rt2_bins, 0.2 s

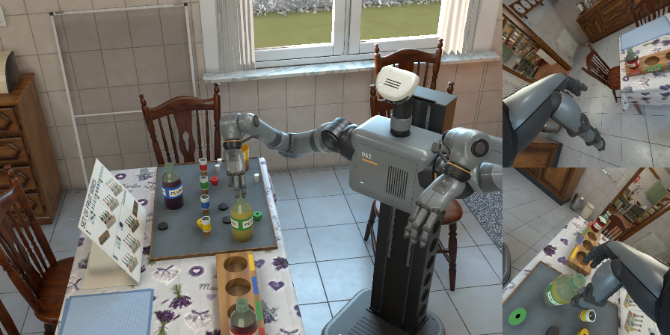R 370 -421 226, 0 0 -100, 71 70 0, 73, tips 16 2 123, 28 91 124, 6 91 125, -13 40 66. L 461 299 459, 1 -1 -100, -99 17 -1, 96, tips 17 13 122, 29 -106 123, 6 -107 125, -18 -107 121. Base. Camera 1533 725 1321, -62 -58 -53, -66 75 -4

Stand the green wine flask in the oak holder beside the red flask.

0 129 128 127 128 128 128 61 128 128 128 128 128 128 128 128 128 128 128 128 128 128 128 128 128 128 0 128 128 128 128 128 128 128 128 128 128 128 128 128 128 128
